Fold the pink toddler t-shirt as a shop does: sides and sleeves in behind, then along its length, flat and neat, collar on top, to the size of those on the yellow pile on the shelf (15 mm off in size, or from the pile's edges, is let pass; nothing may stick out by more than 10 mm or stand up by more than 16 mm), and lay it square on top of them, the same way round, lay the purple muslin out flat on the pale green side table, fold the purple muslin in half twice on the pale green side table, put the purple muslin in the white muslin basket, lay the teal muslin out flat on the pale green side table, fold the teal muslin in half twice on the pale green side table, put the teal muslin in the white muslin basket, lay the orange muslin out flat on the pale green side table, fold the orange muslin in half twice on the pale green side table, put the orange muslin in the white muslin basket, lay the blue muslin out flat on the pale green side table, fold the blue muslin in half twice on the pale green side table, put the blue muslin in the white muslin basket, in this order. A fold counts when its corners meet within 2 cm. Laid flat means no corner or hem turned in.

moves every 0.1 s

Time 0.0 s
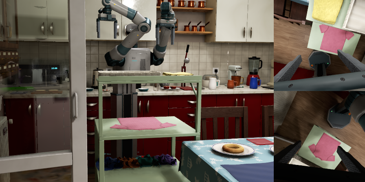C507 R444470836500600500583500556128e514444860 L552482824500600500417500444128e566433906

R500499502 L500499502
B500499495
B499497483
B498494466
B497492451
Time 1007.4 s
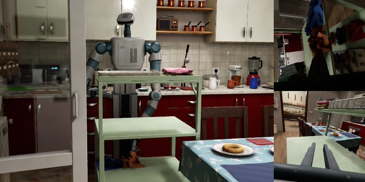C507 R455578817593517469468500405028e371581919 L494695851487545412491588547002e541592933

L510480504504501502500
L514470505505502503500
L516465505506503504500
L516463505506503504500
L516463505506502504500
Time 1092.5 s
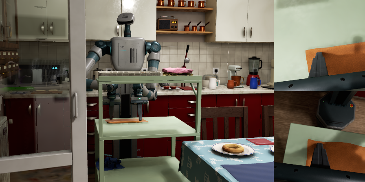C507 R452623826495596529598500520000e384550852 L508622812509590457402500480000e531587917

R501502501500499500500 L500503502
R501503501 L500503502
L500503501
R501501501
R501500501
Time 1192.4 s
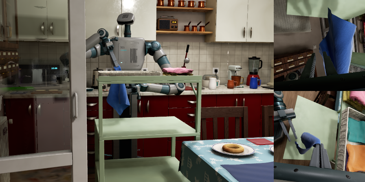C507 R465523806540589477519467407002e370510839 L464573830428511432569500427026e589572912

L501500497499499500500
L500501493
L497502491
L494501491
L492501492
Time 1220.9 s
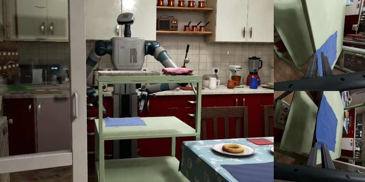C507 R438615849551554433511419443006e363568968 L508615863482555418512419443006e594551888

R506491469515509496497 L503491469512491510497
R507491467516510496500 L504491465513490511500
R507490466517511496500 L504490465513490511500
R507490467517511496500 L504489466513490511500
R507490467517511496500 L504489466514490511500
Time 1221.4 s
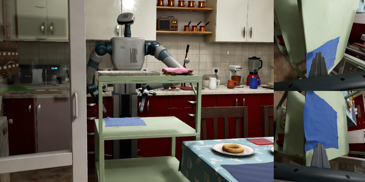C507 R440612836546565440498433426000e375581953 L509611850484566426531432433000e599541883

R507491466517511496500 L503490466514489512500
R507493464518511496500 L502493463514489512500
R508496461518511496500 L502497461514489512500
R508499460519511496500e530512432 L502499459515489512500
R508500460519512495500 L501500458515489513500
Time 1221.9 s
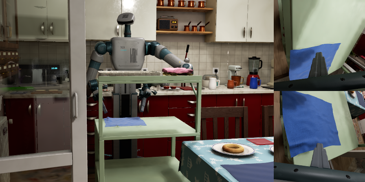C507 R443610820542576451482454413000e385588928 L510610835483577438551453428000e602531879

R509500460519512495500 L501500458515488513500
R508500460519512496500 L501500458515488513500
R509500459519512496500e530495434 L501500458515488513500
R508501460518511496500e530492437 L501500458514489512500
R508504461516510496500 L500504458512491511500
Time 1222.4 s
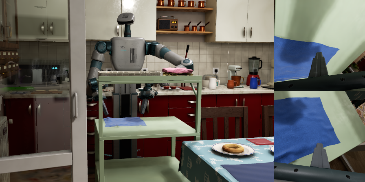C507 R446611804541585465465480409000e397588902 L511611817478585453569479431000e601523874

R508508463512508497500 L500508459510493509500
R508512464510506498500 L500513460508494507500
R508514465508505498500 L500514460506494506500
R509514465508505498500e509483460 L499515461506495505500
R508514466507505498500e506482462 L500515463506495505500
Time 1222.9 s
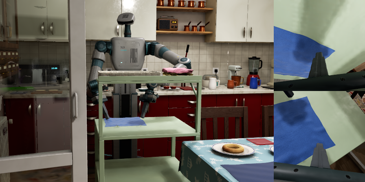C507 R450616789542588476456496410000e404583885 L511616800473588461576495436000e594520868

R505512474505504499500e503485471 L500513472
R503511485 L500512484
R501510494 L500511493500499501500
R501509498 L500510498
R501506499
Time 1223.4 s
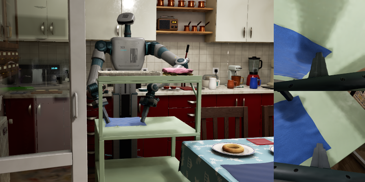C507 R451621781542588478453500412000e405579878 L511621792471589464578500438000e589522865

hold
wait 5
R500499501
hold
hold
R500501501 L500501501
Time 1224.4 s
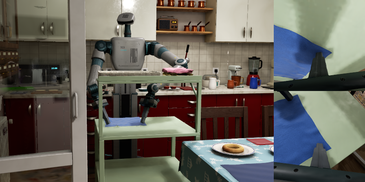C507 R451622781541588478453500412000e405579878 L511622792471588463578500438000e588522865

R500502501500501500500 L500502502
R500504501 L500504502
R500503501 L501504502
R500502501
hold
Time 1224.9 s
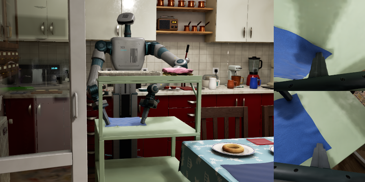C507 R451624781541588478452500412000e405579878 L511623792471588463578500438000e588523865

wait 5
R500500501
hold
R501500498 L501501499
R502500495 L503501496
R503500493 L504501494
R504500491 L505501493
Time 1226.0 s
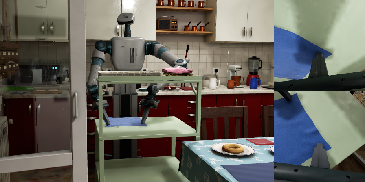C507 R452624779541588478452500412000e406579877 L512624791471588463578500438000e588523865

R504500491 L505501492
R504500491 L504501492
R504500491 L504501492
R504500490 L504501492
R504501490 L505501492
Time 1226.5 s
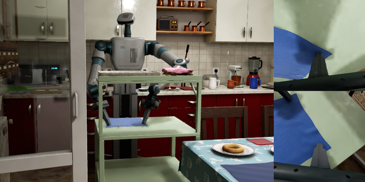C507 R453624776541588478452500412000e407577873 L513624787471588463578500438000e586523864

R503501491 L504501492
R503501494
L502501497
hold
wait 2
R500495501e504499498 L501496500500499499500
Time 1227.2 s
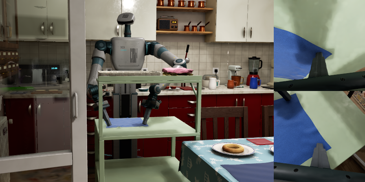C507 R454624773541588478452500412000e408576871 L514624786471588463578500438000e586522864

R500490501e503498497 L501492500
R500485500499499500500e502498496 L500487499
R499483500 L500484500
R499487501 L499486501
hold
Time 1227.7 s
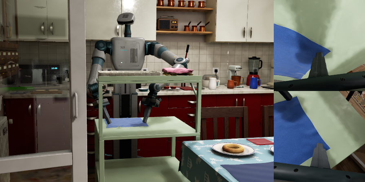C507 R454619773541588477453500412000e408575871 L514620785472589463579500439000e587520863

hold
L500499501
hold
hold
R497494512495497502530 L501494514496503497530
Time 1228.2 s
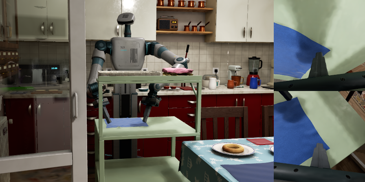C507 R454619773542588477453500412000e408575871 L514619785472589463579500438000e587519863

R493490523490494503500 L502490527492507494500
R491486534485491504500 L503486537488510491500
R490484537484490504500e475519543 L502483540487511491500
R490484538483489504500e475516544 L502483540487511491500
R490485537484489504500e475513544 L502484539488511491500
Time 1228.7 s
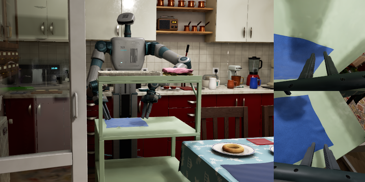C507 R451614784540585466463481409030e399582885 L515614798476585454570482431030e596519869

R490486536484489504500e473510544 L502485539488511491500
R490486536484489504500e472508544 L502485540488511491500
R490485537483489504500 L501484541487511490500
R490485537483489504500 L502484540487511490500
R491489537484490504500 L500488538487512490500
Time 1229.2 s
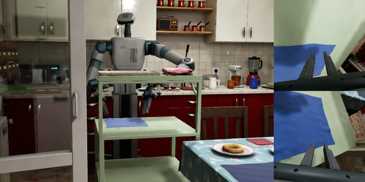C507 R446608799541578453479458412030e388585904 L516608813479579443555461426030e604521875

R492494536485490503500 L499493536488512490500
R492498536486491503500e476499548 L497497535488513489500
R492500536486491503500e477496549 L497498534487513489500
R492500536486491503500e478494550 L497498534487513488500
R492500536486491503500 L497498534487513488500
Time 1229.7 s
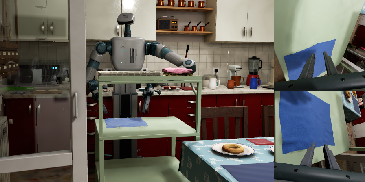C507 R443607813544570444492440420030e377584924 L515606827479572433534441427030e607525880

R493499536486491503500 L496498534487513488500
R493499536486491503500 L496498534487513489500
R493500536486491504500 L496499535487513489500
R493500536486491503500 L497498534487513489500
R493499536486491503500 L497498534487513489500
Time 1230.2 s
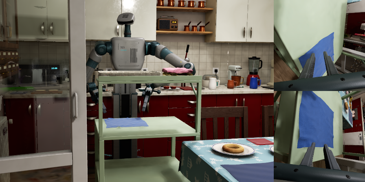C507 R440608827548560437505426433030e367578944 L514606841477562425510425435030e607531883

R493499534486492503500 L497498532488512489500
R495499525490494502500 L498498524491508492500
R497499515
hold
hold
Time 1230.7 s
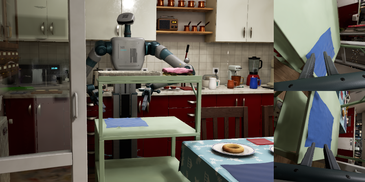C507 R438607836552554433512418443030e360571954 L513605849475556421496418443030e606535886

hold
hold
hold
hold
hold
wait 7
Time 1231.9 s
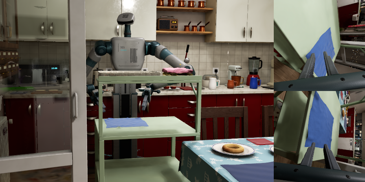C507 R438607836552554433512418443030e360571955 L513605849475556421496418443030e606536886

R499501503499500500536 L499501504501496507536
R499503505498500500500 L498502507502492513500
R498504507 L497502510503489518500
R499504508497500500500 L497501511503487520500
R499504508497500500500 L497502511504487520500
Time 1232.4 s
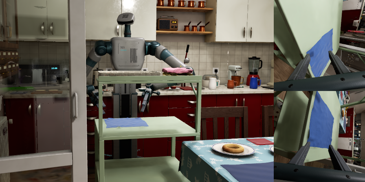C507 R438609838552552432512417445066e360570957 L512606852474554420515420441066e608540891

R499505508497500500500e506499514 L496502511503487520500
R498505508497500499500e508500515 L496502510503487520500
R498504508e509501515 L496502510503486521500
R498504508497500499500e505499513 L497502510503486521500
R498504509e502498511 L497503511504486521500
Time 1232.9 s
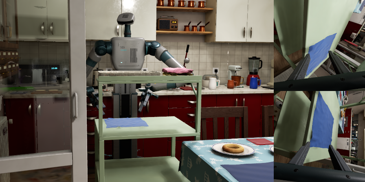C507 R437611841553549431511415448066e362570962 L511607855475551418548433443066e608549900

R498504508497501500500e500496509 L497502511503487520500
R499504508e499496508 L496502510503487520500
R499504507497500500500e499496507 L497502509503488521500
R499504507497500499500e499496506 L497503507503488521500
R499504506497500499500e500497506 L498504507503488521500
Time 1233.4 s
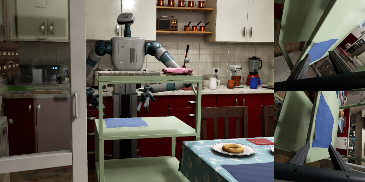C507 R436613844552546429511413451066e362568966 L509609859475548416574453452066e608556909

R499504506e502498507 L497503506502488521500
R499505505498500500500e503499507 L497504506502488522500
R498505505497500500500e503499507 L497503505502488522500
R499504505e501498506 L498504506502488522500
R499504506497500499500e499498505 L498503506502489521500
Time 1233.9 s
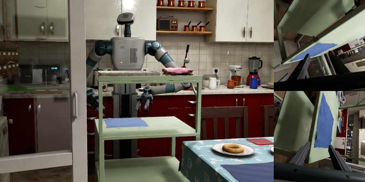C507 R436615845553544427510412454066e362568969 L508610861476544413591480465066e607562918

R499504505497500499500e497497503 L498503506502489521500
R498505505e496497502 L497503505502489521500
R499504505497500500500e496496501 L497503506503488522500
R499504506 L497503506503488522500
R499504505497500499500 L498504505502489521500
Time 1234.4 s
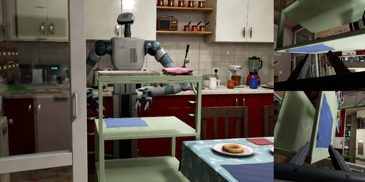C507 R436617847553541425509410458066e361566969 L507612863477540411597510480066e605567925

R499504503 L498505504502490521500
R499504502497500499500 L498505503501491520500
R500504502 L498505502501492520500
R500505502497500500500 L498505502501492520500
R500504502 L498505502501492521500
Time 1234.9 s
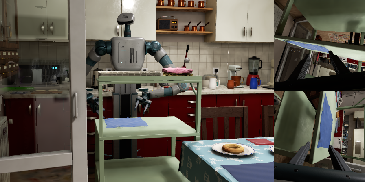C507 R435619848553537424508408461066e359565969 L506614864478536409592538493066e603570932

R500504501497500500500 L499505502501492521500
R500504501497500499500 L499505502501492520500e494507511
R500504501 L498505502501492520500e494507509
R500504501497500499500 L498505502502491520500
R499504502 L498505502502491520500
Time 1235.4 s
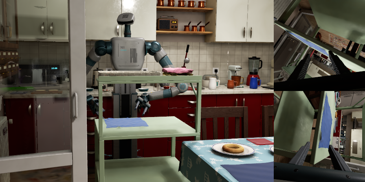C507 R435621848554534423507407464066e358565967 L506617864479531407578563503066e601573937

R499505502497500500500 L499505502502491520500
R500504501 L499506501501492521500
R501504500497500500500 L499507499501493521500
R501505499 L499508498501494521500
R500504498497501499500 L499509497502494521500e495504504
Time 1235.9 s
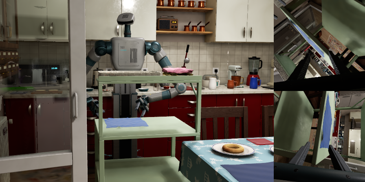C507 R435623848554531422507406468066e357565965 L505619864481527406556582512066e598576942

R500504498 L500508497502494521500e494504504
R500504499497500499500 L499509497502494522500e494504504
R501505499 L499509497502494522500e493505505
R500504499497500500500 L499509497502494522500e492505505
R500505499497500500500 L500508496502493521500e492505505
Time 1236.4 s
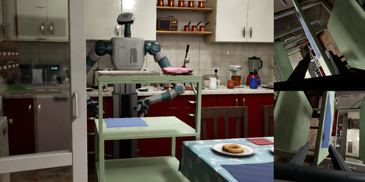C507 R435625847554528420506405471066e357566963 L505623862481524405527594518066e595578943

R501504499497500500500 L500508497502493521500e492505505
R501504499497500500500 L500509498502494521500
R501504498497500499500e497502489 L499509496501494520500
R503505492496500499500e499505483 L499509489500495514500
R506507485495500499500e502510477 L499508482498497507500
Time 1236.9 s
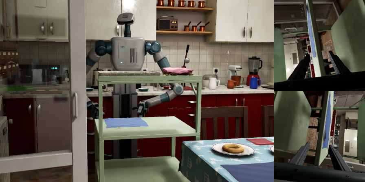C507 R435627846554524419506403475066e356567959 L504627860483521404498598521066e591580945

R509508479493500499500e507514474 L499508477496498502500
R509508477493500499500e509515473 L500508475496498500500
R509507478495500499500e510513477 L500506475
R508505480e509511481 L501505476
R508503482e508509484 L501503477
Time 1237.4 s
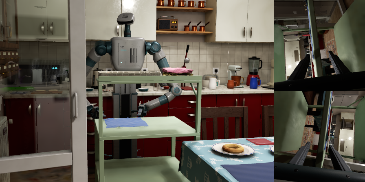C507 R439630837554516417504402483066e359572949 L504630850485516402496598517066e587582940

R507502483e507508486 L501502479
R505501488e505506490 L501501485
Re503503495
hold
hold
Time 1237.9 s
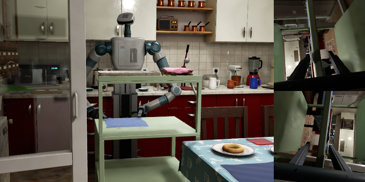C507 R441631833554517417504402483066e361574946 L504631844485517403496598517066e586582936

hold
hold
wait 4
R501501501 L501502500
R501504501 L501504500499500499500
R501506501499501500500 L501505500
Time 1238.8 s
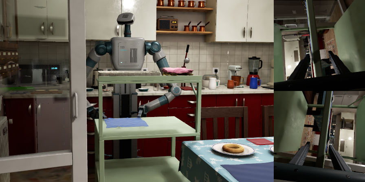C507 R441631833554517418504402483066e361574945 L504631844485517403496598517066e585582936

R501506501 L501505501
R501504501 L501504501
R501502501 L500502501
hold
hold
